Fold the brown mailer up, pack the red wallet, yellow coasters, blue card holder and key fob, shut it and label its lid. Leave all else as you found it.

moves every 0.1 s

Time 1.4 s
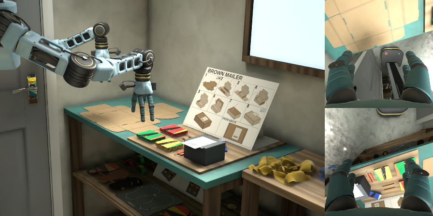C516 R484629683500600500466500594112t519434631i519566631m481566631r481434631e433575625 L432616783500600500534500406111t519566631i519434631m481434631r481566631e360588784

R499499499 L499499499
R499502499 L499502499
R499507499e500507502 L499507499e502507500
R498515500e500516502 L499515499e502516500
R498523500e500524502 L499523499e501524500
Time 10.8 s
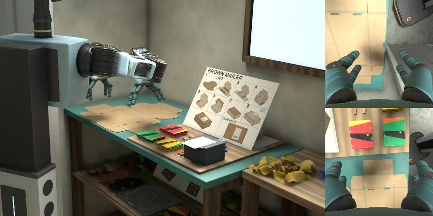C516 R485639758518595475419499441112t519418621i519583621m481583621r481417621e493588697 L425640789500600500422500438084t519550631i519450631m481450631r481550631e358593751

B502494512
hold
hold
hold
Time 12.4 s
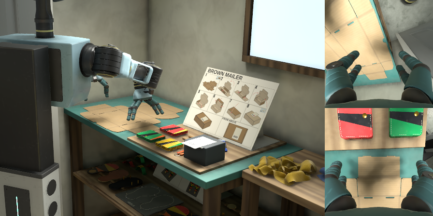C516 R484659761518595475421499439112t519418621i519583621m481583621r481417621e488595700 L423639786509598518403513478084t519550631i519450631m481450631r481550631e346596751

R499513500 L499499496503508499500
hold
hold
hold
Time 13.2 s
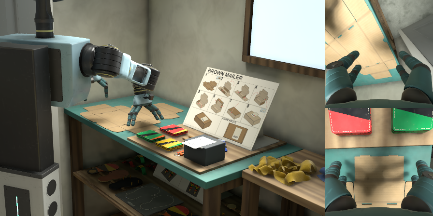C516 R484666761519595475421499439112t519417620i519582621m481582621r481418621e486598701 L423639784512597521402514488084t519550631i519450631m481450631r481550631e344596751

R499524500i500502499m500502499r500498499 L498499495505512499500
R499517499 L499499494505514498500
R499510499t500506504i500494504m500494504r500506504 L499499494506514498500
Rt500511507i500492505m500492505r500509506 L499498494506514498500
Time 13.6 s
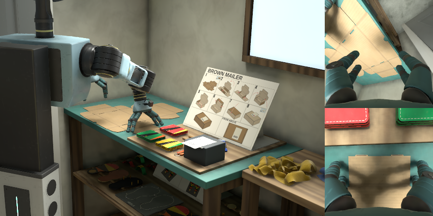C516 R484672762519595475421500439112t519417621i519583621m481584620r481416620e482600701 L423638783517595525402517505084t519550631i519450631m481450631r481550631e340597751

Rt500501501i500497502m500496503r500504503 L500499495506514499500
R500503499500500500500t500504502i500492504m500488507r500512507 L500499496506514499500
R500502499t500507503i500486506m500481509r500519509 L500499496506514499500
Rt500510504i500484507m500479510r500521510 L499499495505514498500
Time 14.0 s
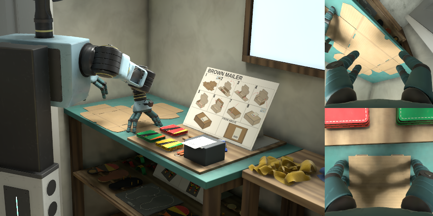C516 R484672762519595476421500439112t519425625i519573626m481582621r481418621e482600701 L423638781523593529404517523084t519550631i519450631m481450631r481550631e336597750

R499502498t500508503i500487505m500479510r500520509 L500499495505514498500
R500503498t500508503i500488504m500477510r500522509 L500499495506514498500
R500503498t500497500i500508498m500493505r500506504 L500499495506514499500
R501504498t500494499i500512496r500505504 L500499495506514499500
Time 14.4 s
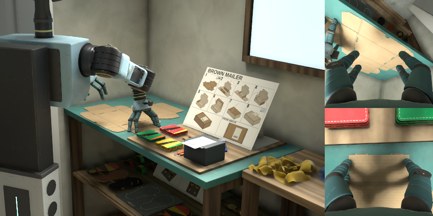C516 R483671762518595477421500439110t519434629i519560631m481576624r481424625e482600702 L423638780530591530409517539084t519550631i519450631m481450631r481550631e331597749

R500504497t500496499i500511496m500492505r500507505 L500499495506514499500
R498504494i500504499m500490506r500509506 L500499495506514498500e488496499
R495505489m500489506r500510506 L500499495505514498500
R491505481m500488506r500511506 L500499495505514498500
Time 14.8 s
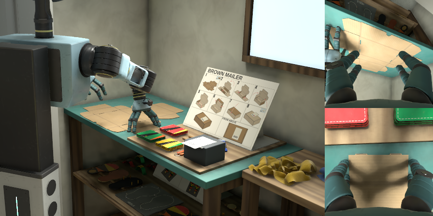C516 R483671762518595476421500439112t519429628i519572628m481575626r481423626e484600701 L423637778538587531419515557084t519550631i519450631m481450631r481550631e327596749

R486505473m500488505r500513506 L500499495506514499500
R481506470m500488505r500515507e517508484 L500499494506514499500
R477506471m500488505r500516507 L499498494506514499500
R474506474499500498500m500487506r500517507 L499498495506514498500
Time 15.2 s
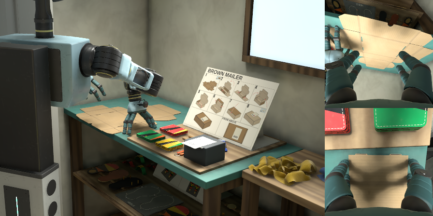C516 R477671753518596477421500439112t519429628i519571628m481574627r481423626e490602695 L423637776544585530430511571084t519550631i519450631m481450631r481550631e323595748

R472507477500501497500r500518507 L499499495506514498500
R471507478m500486506r500519507 L499499496506514498500
R472507478500502497500m500484507r500520507 L500499496505513498500
R475507480m500483507r500520507 L500499496504510499500
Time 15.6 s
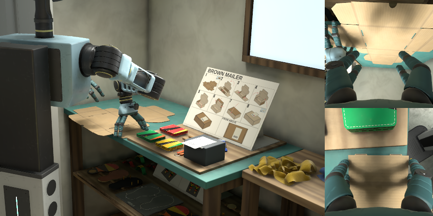C516 R467672746519595477420502441112t519429628i519571629m481574627r481422625e492605692 L423637775551581528444507582084t519550631i519450631m481450631r481550631e319595747

R479504484499501499500m500483506r500524509
R486504489m500483506r500527510
R493503493r500529511
Rm500484506r500531511
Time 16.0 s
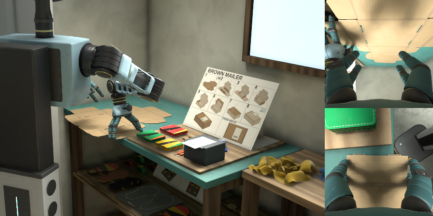C516 R462672743520595477419503442112t519429628i519571629m481572628r481420624e491607691 L423636774553581527448506585084t519550631i519450631m481450631r481550631e319595746

Rr500533511
Rm500483506r500535512
Rr500536512
Rr500538512
R500500499500500500500r500540512
Rm500482506r500541512
Rr500542511
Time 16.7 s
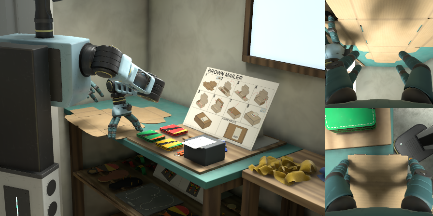C516 R462671743521595478419505442112t519429628i519571629m481572628r481426627e491606691 L423636774553581527448506585084t519550631i519450631m481450631r481550631e319595746

Rr500539509
R501504499m500482506r500534507
Rr500533507
Rt500489494i500510493m500494501r500519504 L501508501
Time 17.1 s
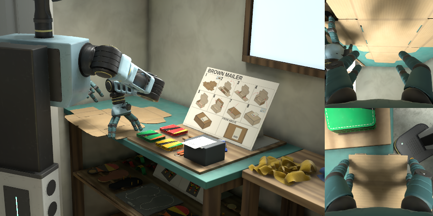C516 R462671743522595479419506442112t519429628i519571629m481572628r481432629e491606691 L423636774553581527448506585084t519550631i519450631m481450631r481550631e319595746

Rm500496500r500516503 L501523502
Rm500498499r500513502 L502540502
Rm500499499r500510502 L503554502500499500500
Rm500500499r500507502 L502557501
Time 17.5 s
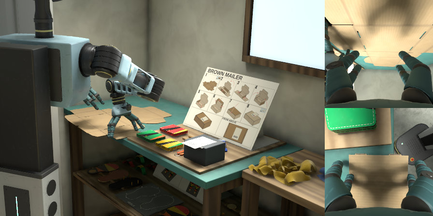C516 R462671743522595479419506442112t519419622i519581622m481574625r481432628e491606691 L423648775552581527447506585084t519550631i519450631m481450631r481550631e320599745

Rt500500499m500501499r500505501 L501550500
R500500497497500502500m500502499r500502501 L500534499
R499496497m500504498r500500501 L500518499
R500489498498502503500m500505498r500498500 L500507499
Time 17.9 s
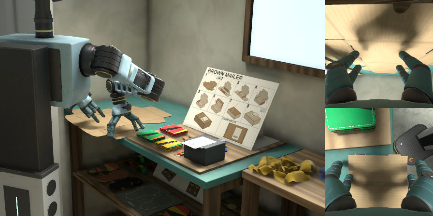C516 R462671743521595478419504442112t519419621i519581622m481576624r481430627e491606692 L423662776552581527447506585084t519550631i519450631m481450631r481550631e322604743

R503482502500506504500m500505498r500497499
R506479506502512506500t500502501i500498501m500502499r500494498
R509482510504517507500r500492496
R510485513505520508500i500498501m500498501r500498499
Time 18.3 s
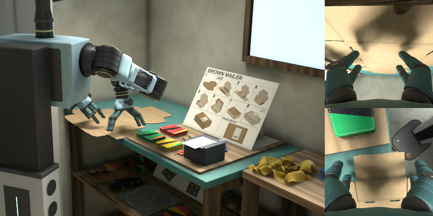C516 R463665745512597478412500452112t519420622i519580622m481579622r481425625e494605691 L424663776552581527447506585084t519550631i519450631m481450631r481550631e322605743

R510487514506521508500t500505503i500492504m500492504r500507503
R510487514506521508500t500501501i500497502m500498501r500501501
R510487514507521508500t500508504i500486506m500488506r500512505
R510487514507521508500t500500501i500499501m500500501r500499500
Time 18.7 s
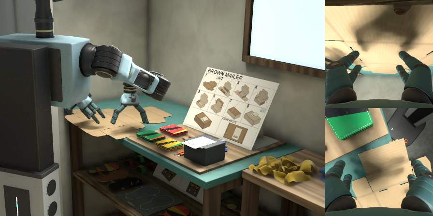C516 R466660751497599483403493476112t519424624i519574625m481574625r481428627e497604688 L424663776552581527447506585084t519550631i519450631m481450631r481550631e322605743

R511487514507522508500t500508504i500487506m500488506r500512505
R510487514506522508500t500499500i500504499m500503499r500494498
R510488514506522508500
R510488514506521508500t500499500i500505498m500505498r500493497
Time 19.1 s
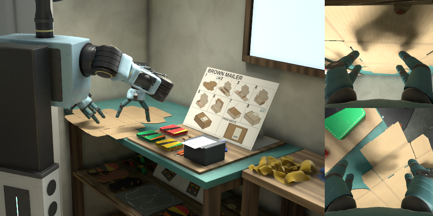C516 R470656756485599493401485502112t519426626i519571627m481571627r481429628e499604686 L424663776552581527447506585084t519550631i519450631m481450631r481550631e321605743

R510487514507521508500t500500501r500497499
R510487514507521507500t500501500i500498501m500499500r500502501
R509487513507521507500t500507503i500487505m500488505r500514505
R509488513507521508500t500503501i500498501m500498501r500503501
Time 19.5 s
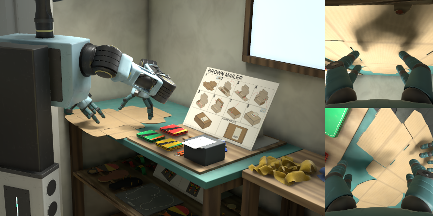C516 R473651762475597506407475526112t519428627i519570628m481571627r481430628e501604683 L424663776552581527447506585084t519550631i519450631m481450631r481550631e321605743

R509488513506521508500t500509504i500488504m500488504r500513504
R509487514506521508500t500497499i500502500m500501501r500498500
R509487514507522508500t500499500i500503499m500503500r500496499
R509488513507522508500t500499500i500505499m500504499r500495499
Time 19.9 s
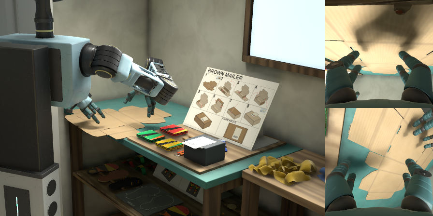C516 R476647768469593521419463546112t519430628i519566630m481567630r481434630e503605680 L424663776552581527447506585084t519550631i519450631m481450631r481550631e322605743

R509488513507522508500
R509487513507521508500t500499500i500497502m500499501r500503502
R509487513507521508500t500504502i500487505m500489504r500512505
R511488512509519509500t500501501i500499500m500499500r500499500e505502490
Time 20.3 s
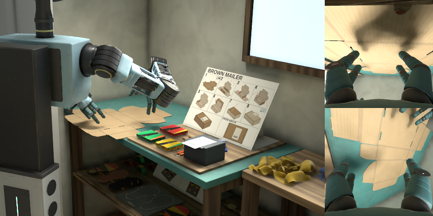C516 R480642773468588536438452562112t519431629i519565631m481566631r481435631e504606677 L424663776552581527447506585084t519550631i519450631m481450631r481550631e322605743

R513490511511518510500t500510504i500486504m500487504r500512504
R515492508514515512500t500502501i500502499m500501500r500498499
R517494504516511513500t500506502i500495502m500493502r500506502
R518497501518507513500t500500499i500504498m500502498r500497498
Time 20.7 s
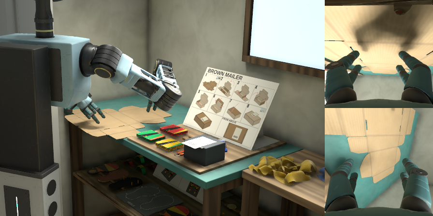C516 R485639777465576555459435564107t519437632i519560633m481561633r481440633e506609671 L424663776552581527447506585084t519550631i519450631m481450631r481550631e322605743

R519498499519504512500t500504501i500494501m500493501r500506501
R519500498520502512500t500501499i500501498m500502498r500499498
R519501497521501512500t500506501i500491502m500490502r500509502
R519503498521502512500t500501499i500501498m500501499r500499498
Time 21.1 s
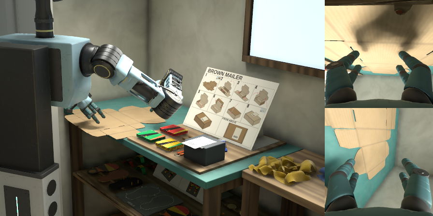C516 R491638777457555572472416547100t519441632i519557633m481557632r481443633e506614661 L424663776552581527447506585084t519550631i519450631m481450631r481550631e322605743

R519504499521505511500t500506501i500491501m500489501r500509501
R517507500519509509500t500500499i500502498m500503498r500498498
R515511501515514507500t500505501i500493501m500493501r500507501
R511514503511519505500t500499498i500504498m500505498r500496498
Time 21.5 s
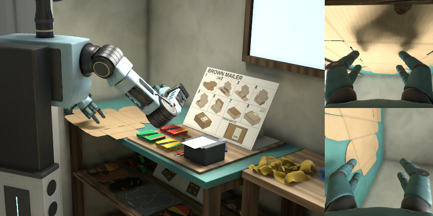C516 R497640778458534584484406530093t519444632i519554632m481553632r481446633e501621656 L424663776552581527447506585084t519550631i519450631m481450631r481550631e322605743

R506515505507522503500t500502500i500496500m500496500r500503500
R503515507503523501500t500497499i500504499m500504499r500496499
R501515507501524500500t500499500i500503499m500503499
R499513507501522500500r500497499
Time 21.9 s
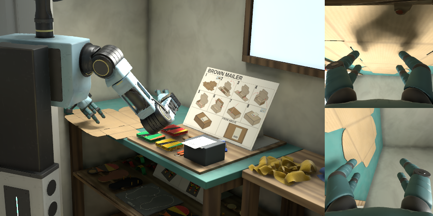C516 R501646780484527595496404527094t519444631i519554632m481554632r481445632e496625653 L424663776552581527447506585084t519550631i519450631m481450631r481550631e322605743

R498509507501519499500
R498507505500514500500
R499504502500509500500
hold
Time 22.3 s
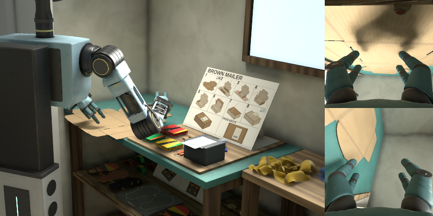C516 R502649782501526597501403526096t519444631i519556631m481556631r481444631e487632654 L424663776552581527447506585084t519550631i519450631m481450631r481550631e322605743

hold
hold
hold
hold
hold
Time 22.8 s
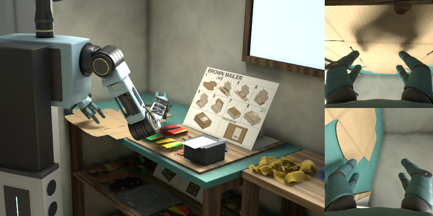C516 R502649782503526597501403526096t519444631i519556631m481556631r481444631e485632654 L424663776552581527447506585084t519550631i519450631m481450631r481550631e322605743

R496497501501499500500
R489491505503496500500
R479482510506492500500
R470474513509489500500e518489509
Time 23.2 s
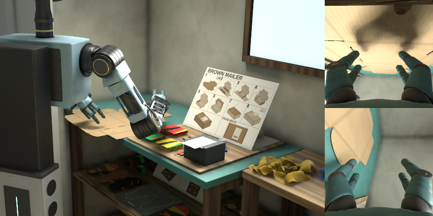C516 R497645785497521598500402521096t519444631i519556631m481556631r481444631e487631655 L424663776552581527447506585084t519550631i519450631m481450631r481550631e322605743

R465470513510488501500
R465471511511488501500
R470477507509490502500
R482487502e534470509
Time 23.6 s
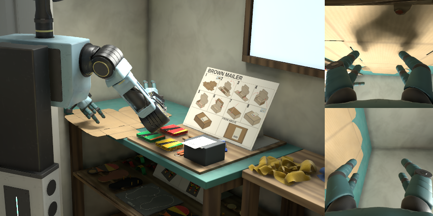C516 R485637789484510598499400510096t519444631i519556631m481556631r481444631e495625658 L424663776552581527447506585084t519550631i519450631m481450631r481550631e322605743

R496498497501499502500e533468506
R510508493497504501500e531467504
R524518489493508500500e527469501
R532524486490511499500e522474499
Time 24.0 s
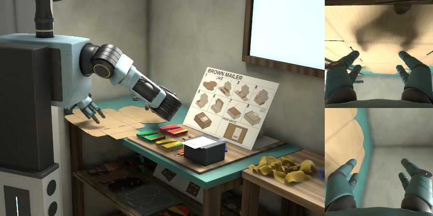C516 R490640787489513599501401513096t519444631i519556631m481556631r481444631e506614659 L424663776552581527447506585084t519550631i519450631m481450631r481550631e322605743

R535527484488512498500e518477498
R533525484489511498500e514481498
R525519487491508498500e509486499
R514510492e505492500
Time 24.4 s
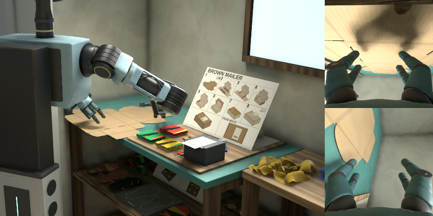C516 R500648782501524597501403524096t519444631i519556631m481556631r481444631e511608658 L424663776552581527447506585084t519550631i519450631m481450631r481550631e322605743

hold
hold
hold
hold
R499500499 L499500499
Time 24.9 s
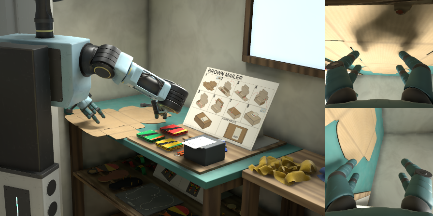C516 R502649782502526597501403526096t519444631i519556631m481556631r481444631e512607658 L424663776552581527447506585084t519550631i519450631m481450631r481550631e322605743

R499502500 L500506499
R499505500 L500512498
R499508501 L500514498
R499510501 L500512498
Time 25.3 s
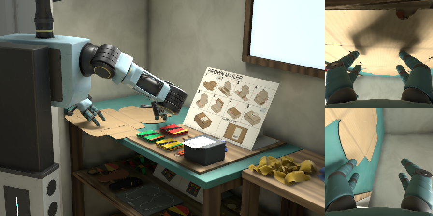C516 R502651782502526597501403526096t519444631i519556631m481556631r481444631e511608658 L424667775552581527447506585084t519551631i519450631m481450631r481550631e322606742

R498512501 L499509498
R498512502 L499508499
R497512504 L499509500t501499501
R496510509 L499509500
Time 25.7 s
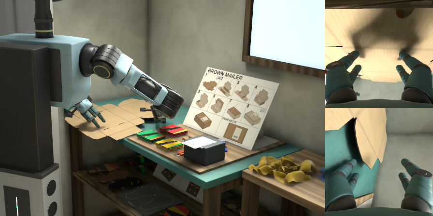C516 R501655783502526597501403526096t519444631i519556631m481556631r481444631e508612659 L424668775551581529447504585084t518551631i519450631m481450631r481550631e323607742

R492507517 L500507500t501498501
R490504524 L500503501
R488502526 L500495505500500498500t502498500
R489500523 L501489511501499496500
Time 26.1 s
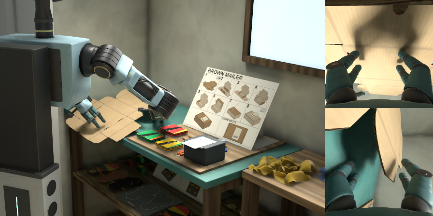C516 R498657791502526597501403526096t519444631i519556631m481556631r481444631e504615666 L424667776552581529446504584082t519549631i519450631m481450631r481550631e323607742

R493499514 L502488521505498494500
R497499506 L503492529508497492500
R498497500 L502499530509497493500t499501500
R497494499502499500500 L502506526508498494500
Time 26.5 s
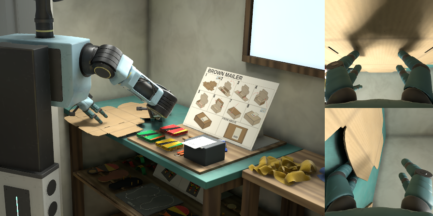C516 R496657794502526597500403526096t519444631i519556631m481556631r481444631e502615670 L425666786557574537444501583083t519549631i519450631m481450631r481550631e323607742

R493482499505494501500t500500499 L501511516505499496500
R488470500509488501500t500500499i500498501m500498501r500502501 L500512507
R487464497512484501500t500504500i500492501m500492501r500507501e461541483 L499511502t500501500
R488465493514484501500t500503501i500499500m500499500r500501500e456541486
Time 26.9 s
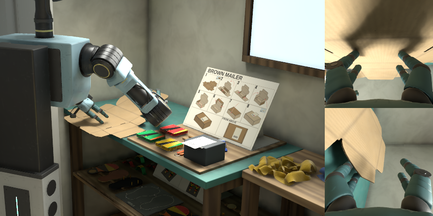C516 R492647794487516598499401516094t518443630i519553632m481552632r481447632e497621666 L426667789559570540443500582083t518549631i519450631m481450631r481550631e324608741

R486466489515484502500t500507502i500495501m500495501r500505501e463530490 Lt501501500
R481466488515483503500t500503501i500501500m500501500r500499500
R475467485514482504500t501508501i500494500m500494500r500505500 Lt502502501
R469469483512480505500t501513502i500485501m500485501r500514501
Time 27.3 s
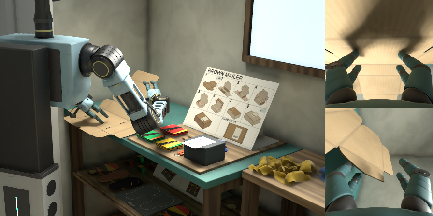C516 R485635788467499594500400499089t518444631i519550632m481549632r481450632e487629662 L426667789558570540443500582083t518549631i519450630m481450631r481550631e324608741

R463474481509479505500t501523502i500471499m500471499r500529499 Li500500501
R458480480507479504500t500526500i500468496m500468496r500532496 Li500500501
R457491480503483502500t500499499i500510498m500510498r500491498 Lt502502500
R460500483499488499500t500494498i500516499m500516499r500485499 L499509501500500500500i500501501
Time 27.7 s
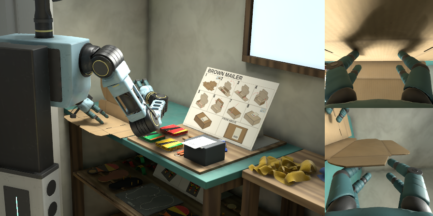C516 R471629780447492584504400493055t518461632i519532631m481532631r481468632e486631660 L426667789558571540443500582083t518549631i519449631m481450631r481550631e324609741

R469507491493493495500t501486498i500522500m500521500r500479500 Lt502503500
R478509499487497492500t501495499i500506500m500506500r500494500e526485497
R484509504483499489500t501494499i500504500m500504500r500496500 Li500501501
R487509506481500488500t500497500i500500499m500501500r500499500 L499509501
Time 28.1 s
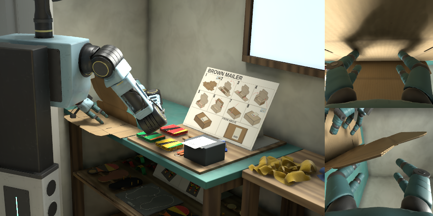C516 R462632779444510582494401508076t519453630i519545631m481544631r481456631e493627658 L426667789559570540443500582083t518549631i519450631m481450631r481550631e324609741

R489509506481500487500t500498500i500500499 Lt503503499
R489510506481500487500t500501501i500499500m500499500 Li500501501
R490511506481499487500t500507501i500493501m500493500r500507500 Lt503504499
R490512506480500487500t500512500i500485500m500484499r500516499
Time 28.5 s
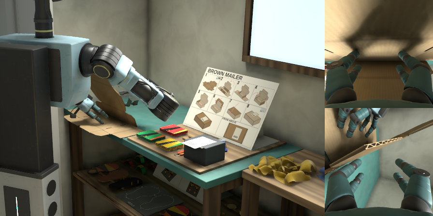C516 R459636781447537576479407530068t519457631i519541631m481541631r481458631e504616664 L426667789559570540444500583083t519550631i519450631m481450631r481550631e324608741

R491514506480500487500t500520498i500473496m500472496r500528496
R491517507480501487500t500521496i500470493m500470493r500530493
R491518507480501486500t500495501i500508501m500509501r500492501
R491520507480500486500t500490502i500514502m500515502r500486502 Lt502504500
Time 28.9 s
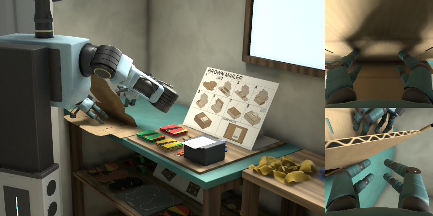C516 R456643783456562565465422551037t518471630i519524630m481524630r481476630e503610673 L426667789559570540444500583083t519550631i519450631m481450631r481550631e324608741

R491522506480500486500t500484502i500518503m500518503r500482503
R491525505480500487500t500492501i500506501m500506501r500494501
R491527504480500487500
R489527502482500487500t500498500
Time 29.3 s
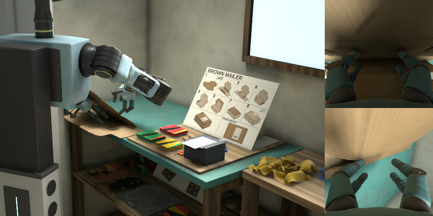C516 R453652784467582547454442567056t518462631i519535631m481535631r481465631e497607685 L426667789559570540444500583083t519550631i519450631m481450631r481550631e324608741

R488524500485500489500t500505499i500492499m500492499r500508499
R489520498489500492500t500512498i500482496m500482496r500518496 Lt501504500
R489516497t501517497i500473493m500473493r500526493
R490512498497501499500t501497502i500505501m500505501r500495501
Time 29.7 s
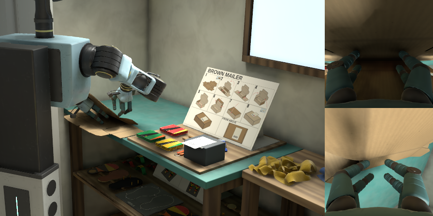C516 R452657783475590537448456573030t517473629i519520629m481520628r481480629e492605692 L426667789559570540444500583083t519551631i519451631m481450631r481550631e324608741

Rt501492503 Li500499501
Rt502487503i500517503m500517503
R492508500t502487503r500492501
Rt503486502
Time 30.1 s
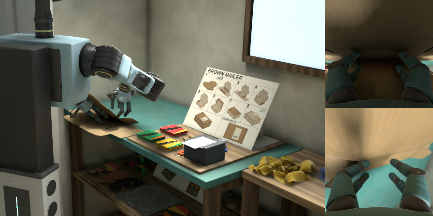C516 R451657783476590536448457574044t516472630i519532631m481532631r481468631e491605693 L426667789559570540444500583083t518550631i519451632m481450631r481550631e324608741

Rt503486502 Li500499500
Rt504485502 Lt502503499
Rt504485502
Rt504484502
Rt505483501
Rt505483501 Li500499501
Rt505482501
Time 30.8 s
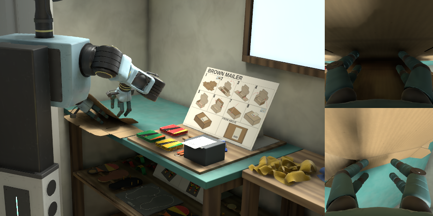C516 R451657784476590536448457574047t518470631i519533631m481533631r481467631e491605693 L426667789559570540444500583083t518550631i519450631m481450631r481550631e324608741

Rt505482501
Rt504481501
Rt504481500 Lt502504500
Rt504480500
hold
Rt503480500
Rt503480500
Rt503479500
Lt502505500
